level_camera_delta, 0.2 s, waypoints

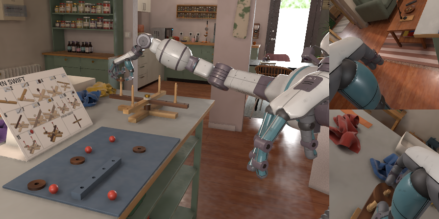R -230 314 1600, -6 100 -4, -97 -5 24, 24, tips 25 28 134, 25 88 136, 9 55 79. L 236 241 514, 0 100 0, 90 0 44, 119, tips 21 14 152, 30 -130 154, 6 -130 154. Base. Camera 1331, 1 28 96, 100 -3 0

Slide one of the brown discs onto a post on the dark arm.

R500537501500500500485t500521492i504477489m500500500 L500500500 B500500500
